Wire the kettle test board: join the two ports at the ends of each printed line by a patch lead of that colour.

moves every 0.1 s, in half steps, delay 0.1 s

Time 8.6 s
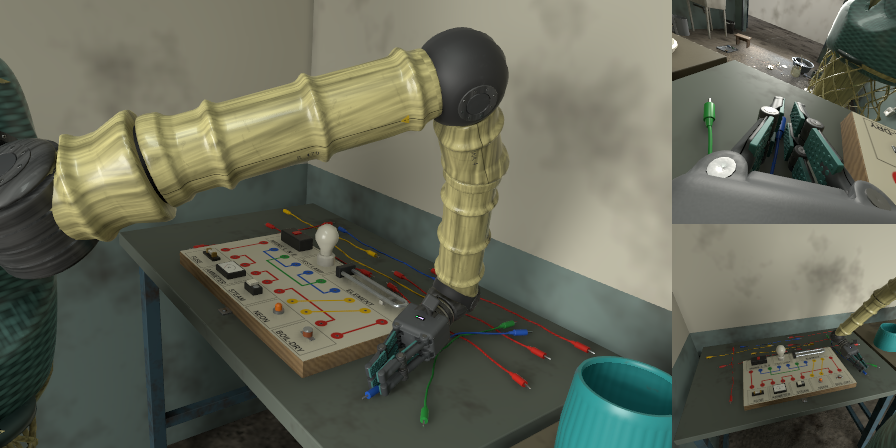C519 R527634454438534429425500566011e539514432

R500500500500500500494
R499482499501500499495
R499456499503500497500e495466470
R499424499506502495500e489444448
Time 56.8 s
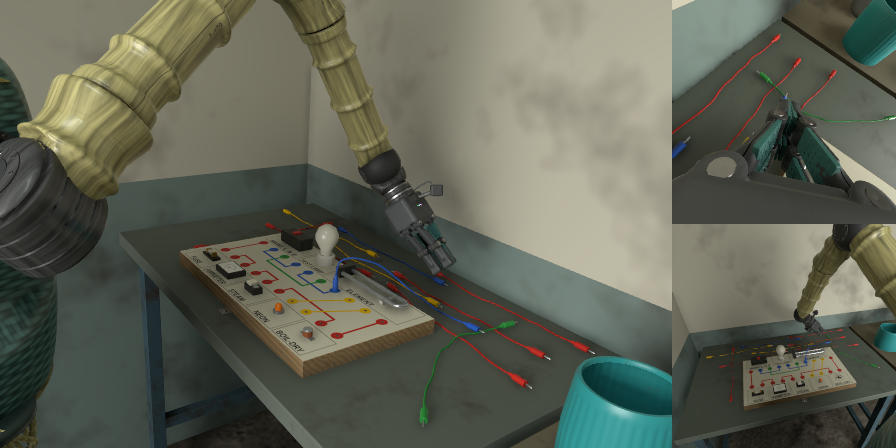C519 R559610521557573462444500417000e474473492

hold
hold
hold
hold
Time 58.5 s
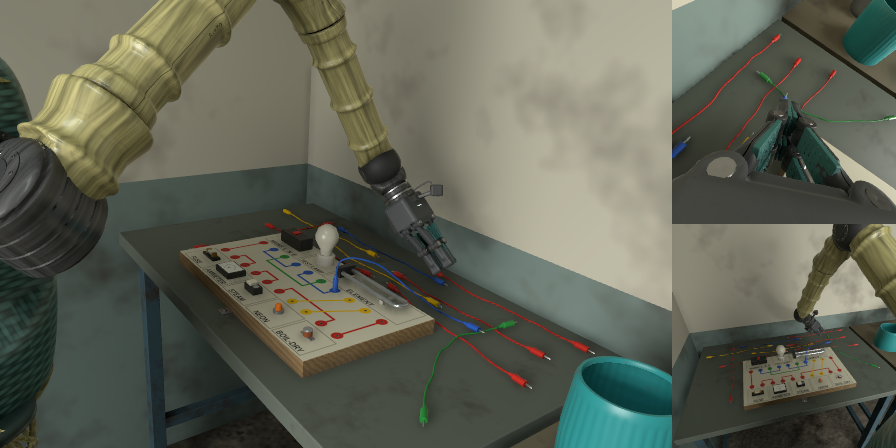C519 R559610521557573462444500417000e474473492

hold
hold
hold
hold
hold
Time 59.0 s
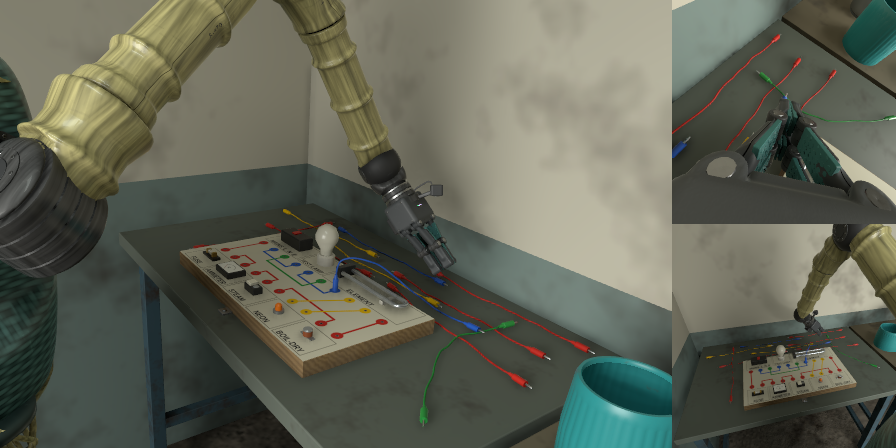C519 R559610521557573462444500417000e474473492

hold
hold
hold
hold
hold
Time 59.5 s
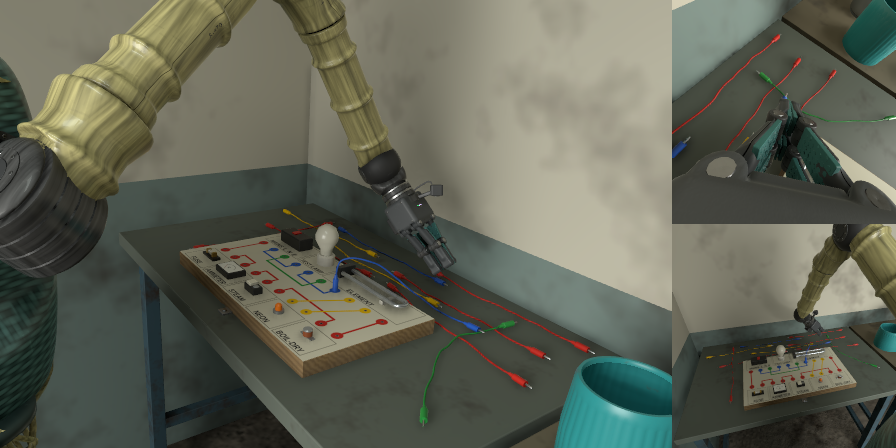C519 R559610521557573462444500417000e474473492

hold
hold
hold
hold
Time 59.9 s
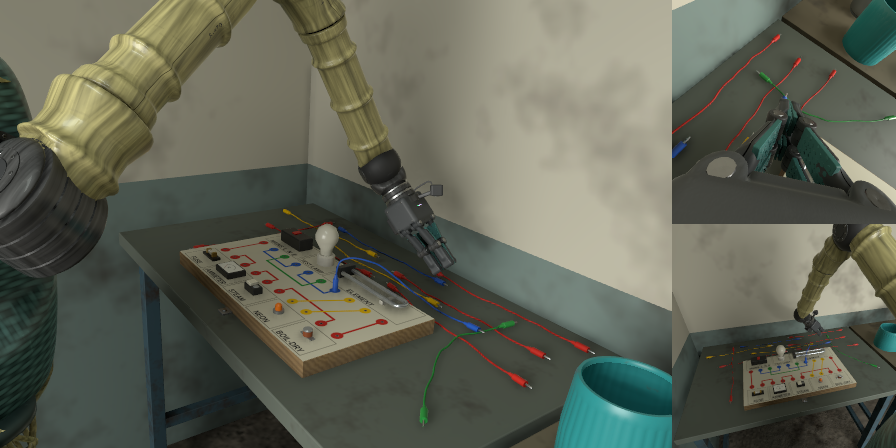C519 R559610521557573462444500417000e474473492

hold
hold
hold
hold
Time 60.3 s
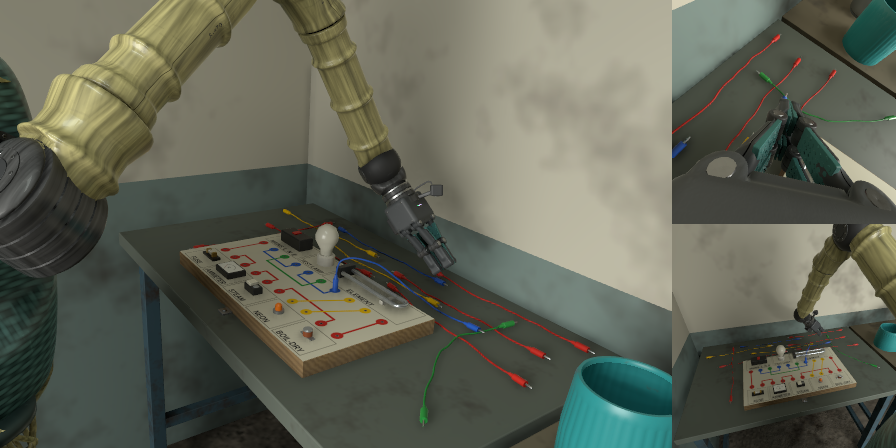C519 R559610521557573462444500417000e474473492

hold
hold
hold
hold
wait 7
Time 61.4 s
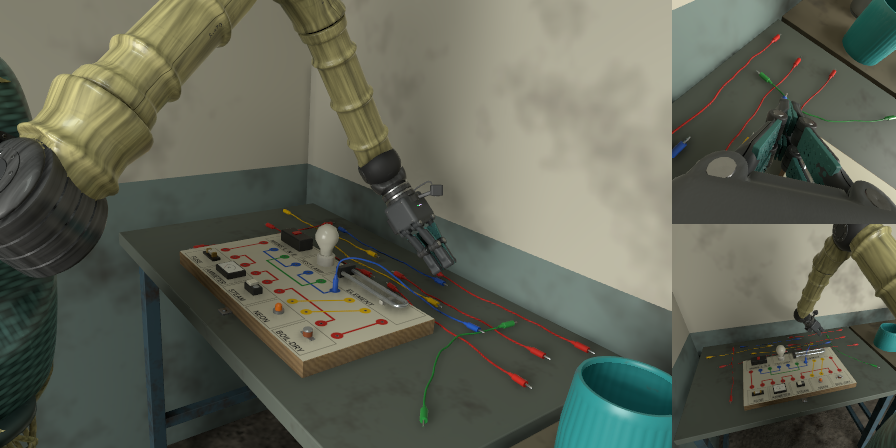C519 R559610521557573462444500417000e474473492

hold
hold
hold
hold
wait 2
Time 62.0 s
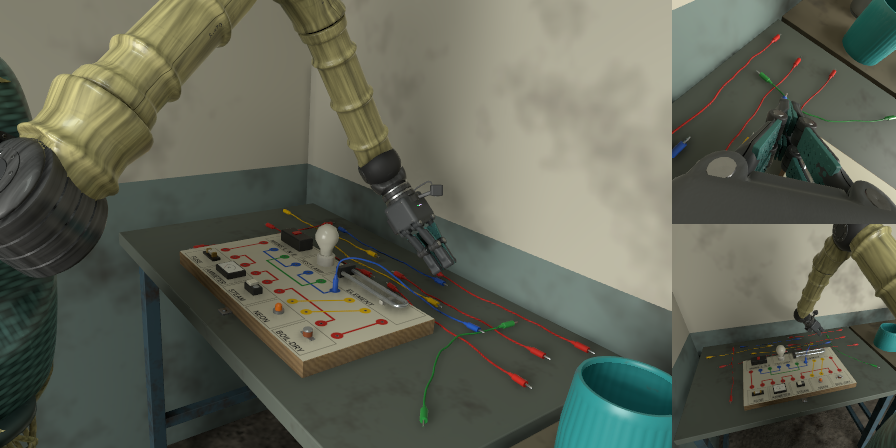C519 R559610521557573462444500417000e474473492

hold
hold
hold
hold
hold
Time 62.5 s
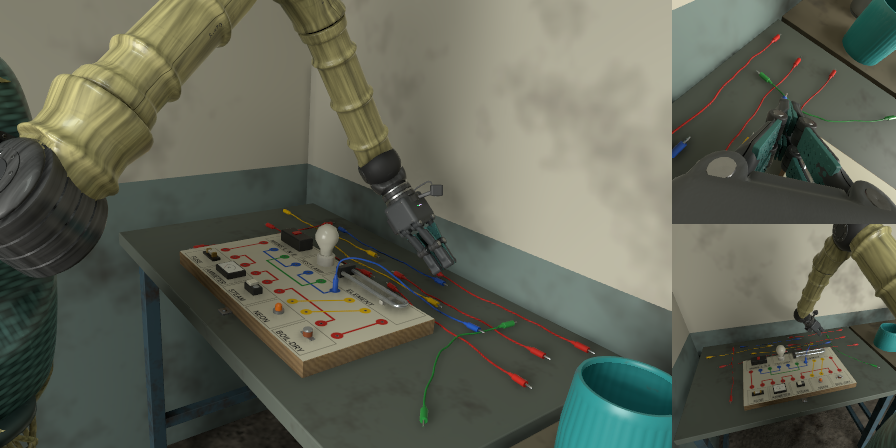C519 R559610521557573462444500417000e474473492

hold
hold
hold
hold
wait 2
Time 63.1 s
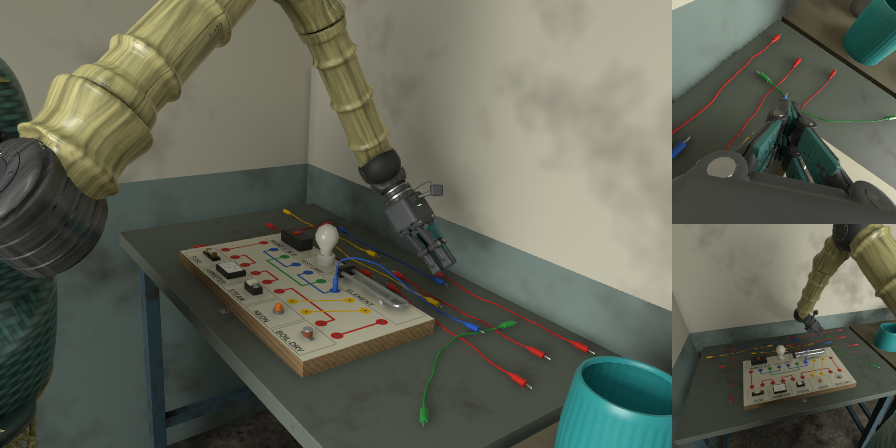C519 R559610521557573462444500417000e474473492

hold
hold
hold
hold
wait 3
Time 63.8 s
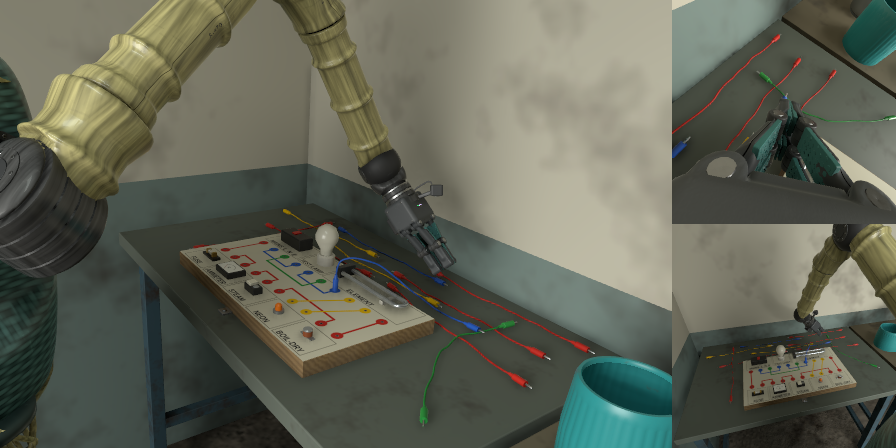C519 R559610521557573462444500417000e474473492

hold
hold
hold
hold
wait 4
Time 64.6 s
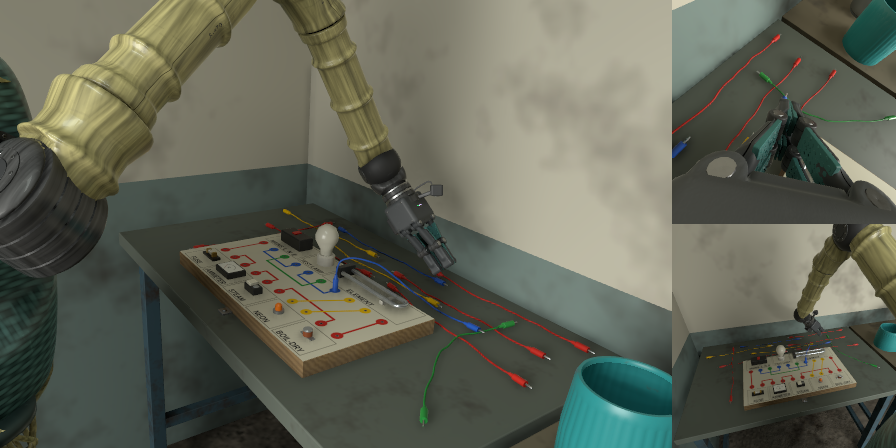C519 R559610521557573462444500417000e474473492

hold
hold
hold
hold
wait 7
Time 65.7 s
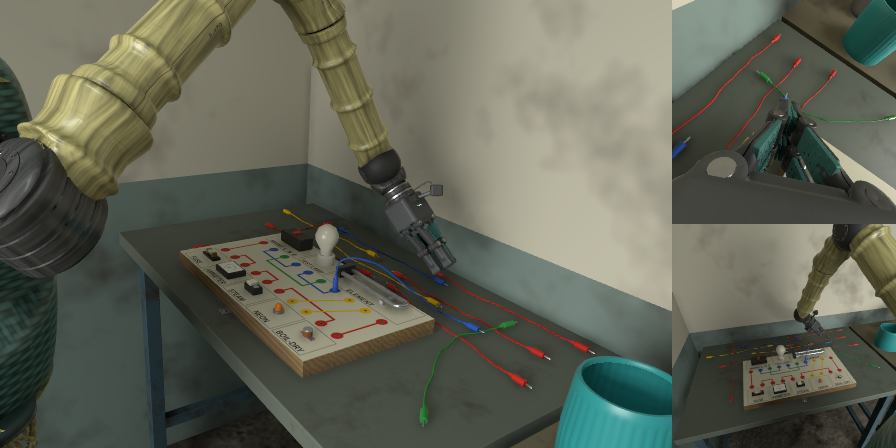C519 R559610521557573462444500417000e474473492

hold
hold
hold
hold
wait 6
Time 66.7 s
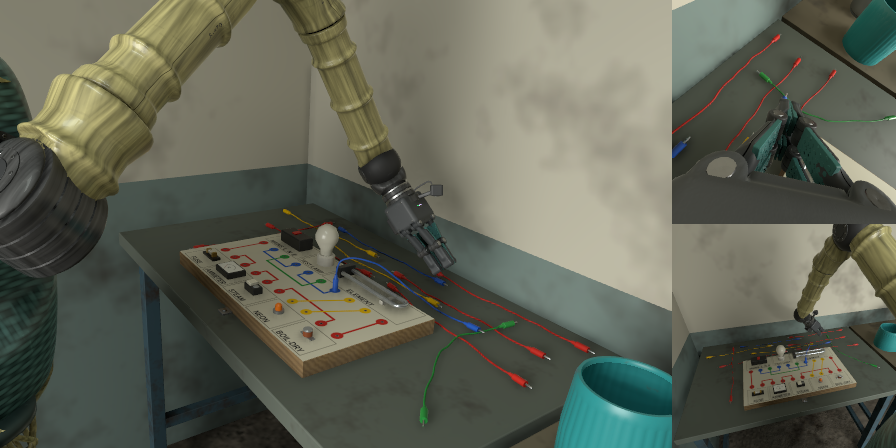C519 R559610521557573462444500417000e474473492

hold
hold
hold
R509508486502508487512
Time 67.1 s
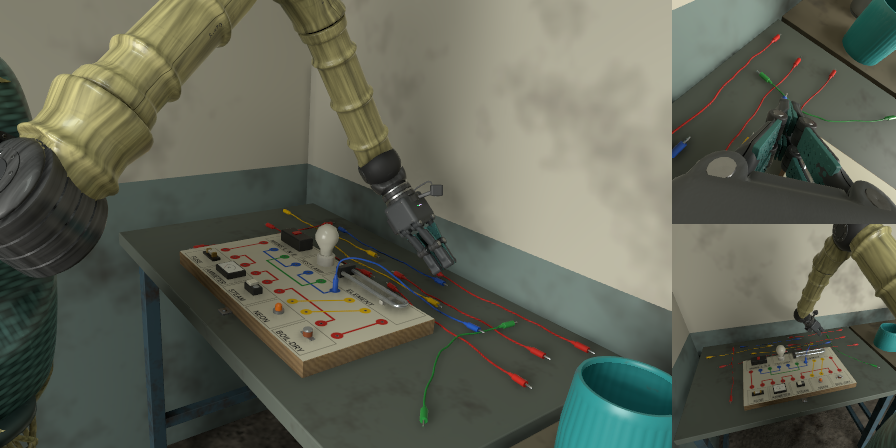C519 R559610521557573462444500417000e474473492

R523518472506518473532
R531526459508526464500
R537530451507532456536
R540532446504536453500
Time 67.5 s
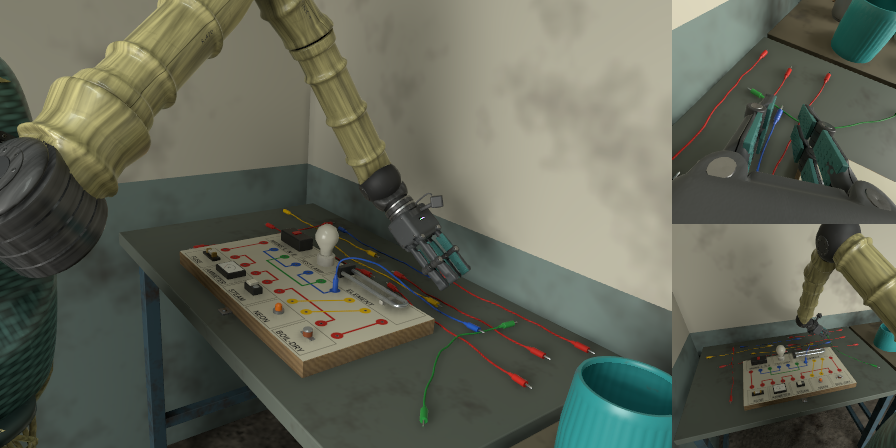C519 R564614514564563455434515427036e468479502

R538532450501536453516
R532526458499532460500
R523520469500524470500e505568533
R512508484501514483500
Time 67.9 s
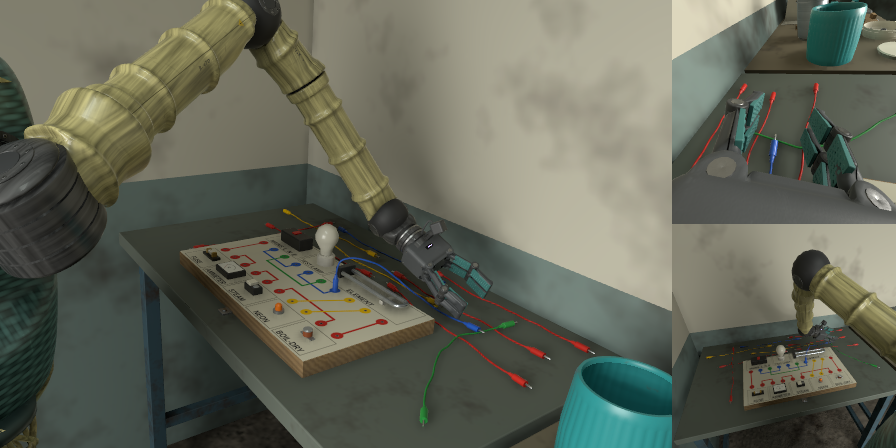C519 R572621504567543439426537445060e463499517

R502502493
R497498500499500499500
hold
R500500500
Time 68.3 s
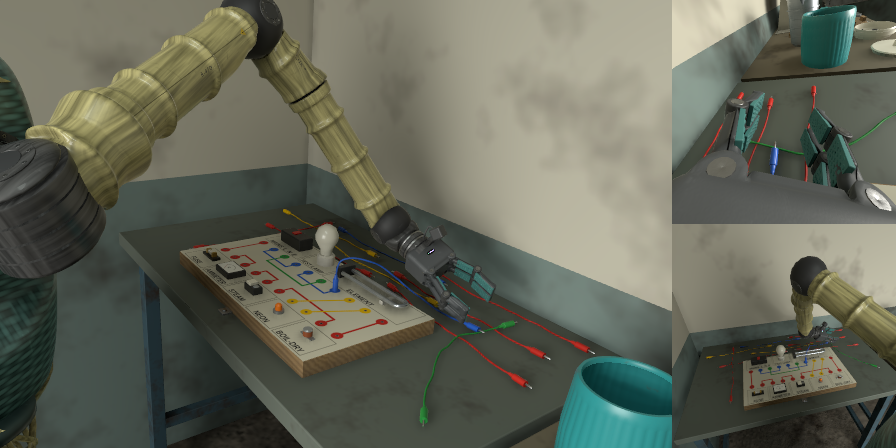C519 R573621503566540437425541447060e464504519

hold
hold
hold
R500500500e512494492
Re532484479
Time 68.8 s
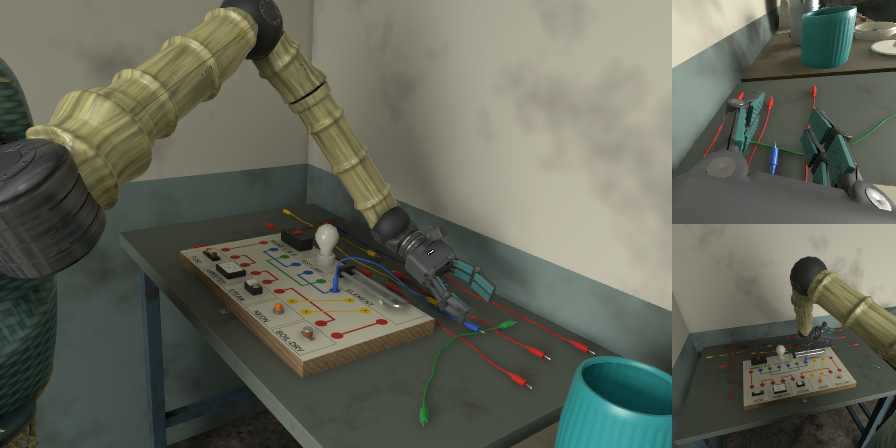C519 R573621502566540437425541447060e464504519

Re546476467
Re554476462
Re553478460
Re553480460
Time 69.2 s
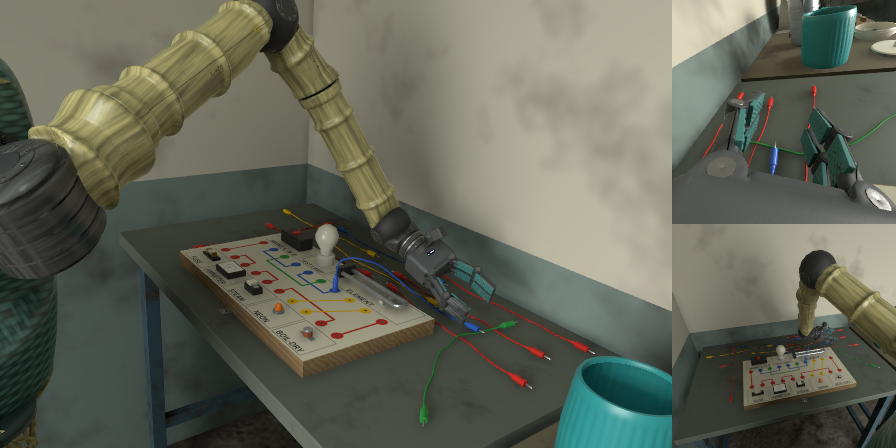C519 R573622502566540437425541447060e472500513

Re555484459
Re555484456
R500500500e546492464
Re525496480
